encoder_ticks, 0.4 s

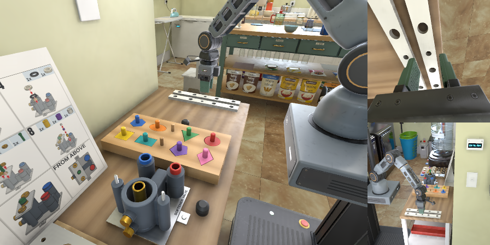R joints 24 40 99 0 41 -24, 493 -198 56, 0 0 -100, -1 -100 0, 39. Torso joints 511. Base. Camera 302 573 380, 30 -79 -54, -93 -36 2
2326,2499,3176,2045,2519,1777,39,511,0,0,2048

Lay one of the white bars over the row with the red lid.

2327,2551,3173,2044,2470,1777,39,511,0,0,2048
